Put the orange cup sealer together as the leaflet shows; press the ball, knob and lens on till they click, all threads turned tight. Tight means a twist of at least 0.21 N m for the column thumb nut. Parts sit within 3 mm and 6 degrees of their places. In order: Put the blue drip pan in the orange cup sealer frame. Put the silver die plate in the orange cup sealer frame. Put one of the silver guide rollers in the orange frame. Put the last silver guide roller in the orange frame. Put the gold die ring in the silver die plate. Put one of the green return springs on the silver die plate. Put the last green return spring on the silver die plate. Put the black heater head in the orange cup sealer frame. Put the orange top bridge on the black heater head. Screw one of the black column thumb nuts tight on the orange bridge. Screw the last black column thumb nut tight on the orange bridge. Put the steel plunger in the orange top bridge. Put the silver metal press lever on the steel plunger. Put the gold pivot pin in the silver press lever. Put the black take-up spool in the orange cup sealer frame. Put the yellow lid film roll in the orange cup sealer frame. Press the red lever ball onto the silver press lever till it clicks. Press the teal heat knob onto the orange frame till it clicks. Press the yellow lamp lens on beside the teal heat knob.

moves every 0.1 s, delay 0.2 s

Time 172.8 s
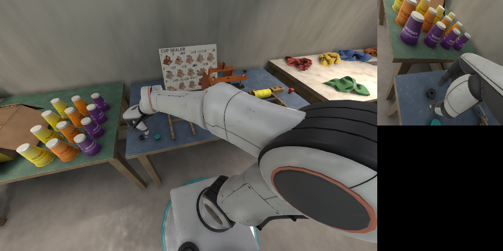C551 R439632346498600501414497551026t521533677i521599678m509562605r486557594l469555584e537532261 E485550

R496516501
R497514501
R499511501
R500508500
R500506500
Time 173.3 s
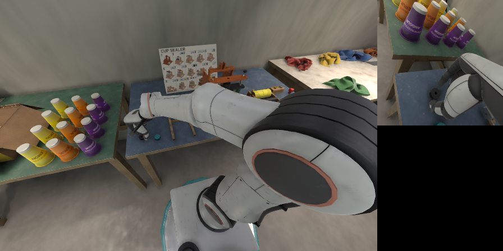C551 R437639347498600501414498551026t521533677i521599678m509562605r486557594l469555584e533532265 E485550

hold
hold
hold
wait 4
Rt500507500i500494500
hold
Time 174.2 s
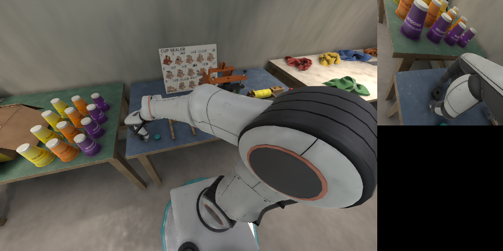C551 R436642347498600501414497551026t521533677i521599678m509562605r486557594l469555584e532531266 E485550

Rt500506500i500494500
Rt500505500i500494500
Rt500505500i500494500
Rt500505500i501493500
Rt500504498i501495498r500500499
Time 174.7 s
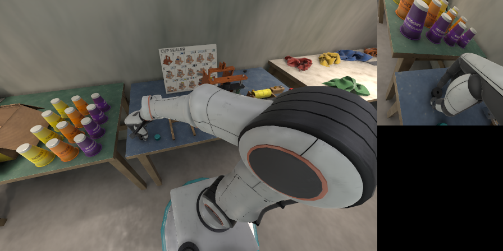C551 R436642347498600501414497551013t522542677i522591679m509561605r486557594l469555584e532531266 E485550

Rt500508497i501491497m500500496r500500496l501501497
R501500500t501513496i501488496l501501496
Rm500500495r500500496l501501496
R501498500t502513497m500500495r500500496l501501496
R501495500i502488497r500501496
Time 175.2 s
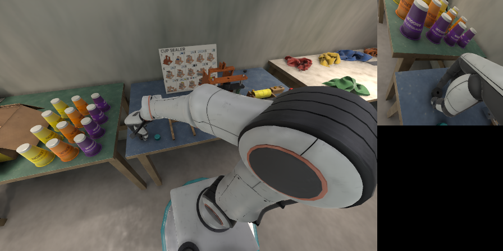C551 R436642347498600501414497551011t521543676i522589678m509562602r486557590l470556581e532531266 E485550

R501490500m500500496r500501496l500501497
R501485500m500500496r500501496l500501497
R502483501500501500500
R506485503500502500500m500500496r500501496l500501497
R511487506500502500500
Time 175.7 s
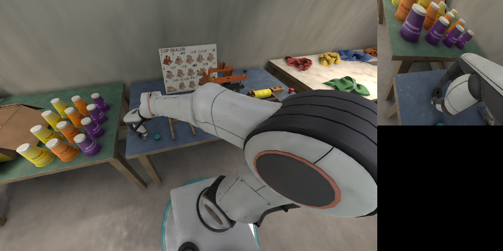C551 R436637347497600502414497551011t521543676i522589678m509562595r486558584l469558576e533532265 E485550

R516488508500502500500m500501496r499502498l500501498
R520489510500502500500
R523487513500502499500t503513497m500502498r499502499
R527484516500503499500
R531480518500503500500
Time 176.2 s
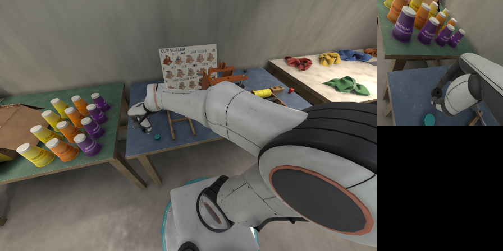C551 R444630351497600502416496555012t521543676i522589678m510563590r486560580l469560573e536532261 E485550

R535476521500503500500
R538474524500503499500
R539473525500503498500
R539471525500503499500
R538470524500503499500
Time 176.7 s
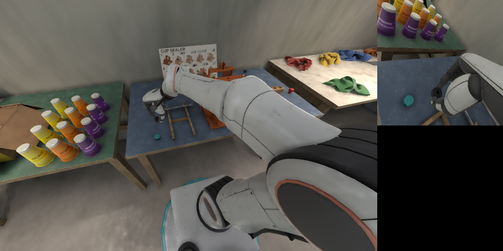C551 R462618362497600502420496559012t522543676i522589678m510564589r485561580l469560573e537533255 E485550

R537469524499503499500
R537468524499503498500
R537468524500503498500
R537468523500503499500
R539468522
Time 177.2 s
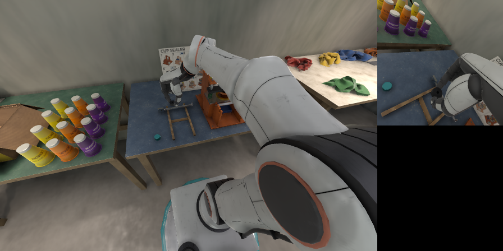C551 R482602375497600502423496564012t522543676i522589678m510564589r485561580l469560573e534532255 E485550

R539470521500502499500
R540471520500503499500
R541472519499503499500
R542473519499502499500
R541477517500502499500
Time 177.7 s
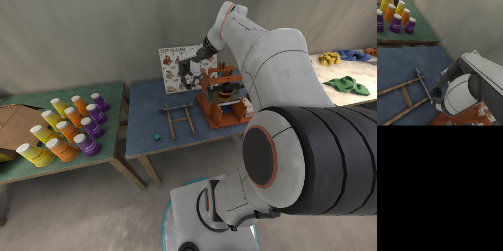C551 R503585386497600503426496567012t522543676i522589678m510564589r485561580l469560573e531532262 E485550

R536481514500502499500
R532484511500502499500
R529488509499502499500
R524491508499502499500
R521492507
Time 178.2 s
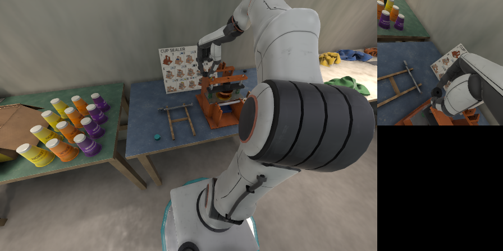C551 R525574395497600502429496570012t522543676i522589678m510564589r485561580l469560573e533532275 E485550

R517497504500501499500
R510506502
R504512501500501500500
R501513500
R501509499
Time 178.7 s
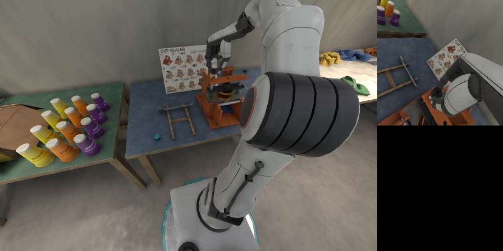C551 R532574397498600502430497571012t522543676i522589678m510564589r485561580l469560573e534532278 E485550

R500504499
hold
hold
hold
hold
hold
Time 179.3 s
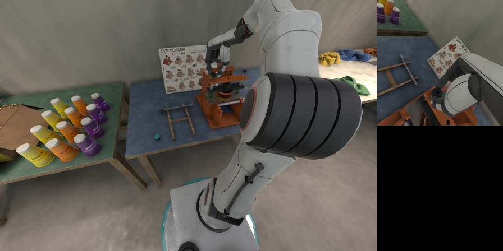C551 R532578397498600502430497572012t522543676i522589678m510564589r485561580l469560573e534532277 E485550

hold
R500500499
R499502500
R499504501
R500504501
R501503500501500500500
R501503500
R500502499
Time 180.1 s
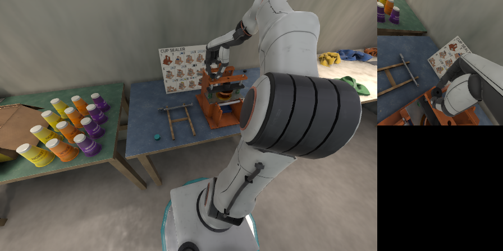C551 R532579397498600502430497572012t522543676i522589678m510564589r485561580l469560573e534532277 E485550

R500502499
R500502499
R500502499
R500502499
R500502499
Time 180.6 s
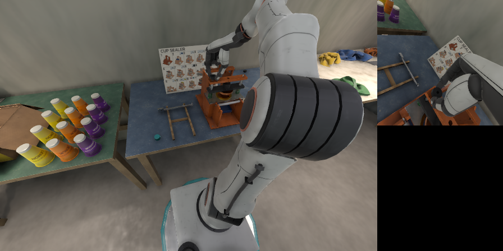C551 R532581398498600503430496572012t522543676i522590678m510564589r485561580l469560573e534532277 E485550

R500499499
hold
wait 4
R500499499500507500500
R500500499499521500500
R500500499499531500500
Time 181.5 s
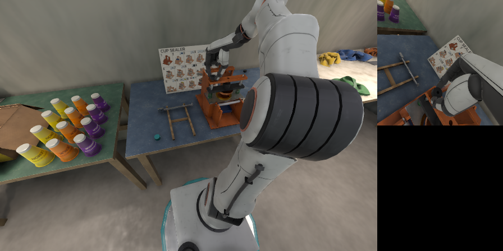C551 R532581398498600503431496573012t522544676i522590678m510564589r485561580l469560573e533532276 E485550

R500501499500534500500
R500501498500535500500t503512497
R500500498500535500500
R500500499500534499500
R500500499501523499500
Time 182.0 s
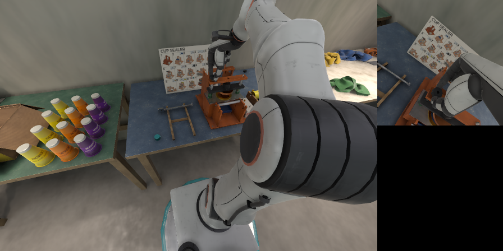C551 R532581398497600502477498597012t521544676i522590678m510564589r485561580l469560573e530532264 E485550

R500500500501510499500
hold
hold
R501500499t503510498i501490497
R506500492500497500500t501504499i500496499
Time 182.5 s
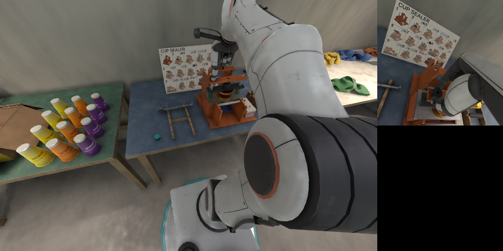C551 R532581398498600503511497599012t522544676i522590678m510564589r485561580l469560573e531532260 E485550

R514500483500495500500t500499500i500501500
R516500478500495500500t498497500
R510500477499495500500t499495501i501496499
R502499480499494500500t499496500i501496499
R495499482499494500500t500495500i501500499m500500501r500500501l500500501
